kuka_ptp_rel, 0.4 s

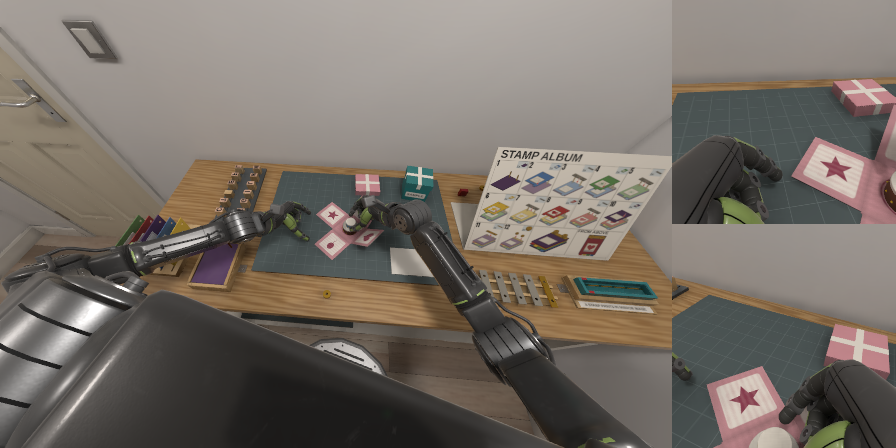R joints 35 8 -49 86 37 -56 39, 487 108 56, -19 51 -84, 94 34 -1, 25, tips 15 19 124, 15 75 125, 6 44 74, -10 40 66, -21 39 59. L joints 2 62 -33 114 21 -29 91, 441 244 36, 22 -60 -77, -94 -34 0, 58, tips 15 3 125, 15 -96 125, 7 -43 74, -10 -40 66, -21 -39 60. Torso joints 457. Base. Head 19 55. Camera 90 26 615, 54 19 -82, 33 -95 0

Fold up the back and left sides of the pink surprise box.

R: PTP_REL {A1 -0.33, A2 -0.41, A3 -0.26, A4 -0.86, A5 -0.36, A6 0.83, A7 -0.22}
R: GRIP(27.4)
R: SET_thumb({thumb_x 0.0, thumb_y -0.5, thumb_z 0.1})
R: SET_index({index_x 0.0, index_y -0.2, index_z 0.0})
R: SET_middle({middle_x 0.0, middle_y 0.0, middle_z -0.3})
R: SET_ring({ring_x 0.8, ring_y 0.0, ring_z 0.6})
R: SET_little({little_x -0.9, little_y 0.0, little_z 0.5})
L: GRIP(58.2)
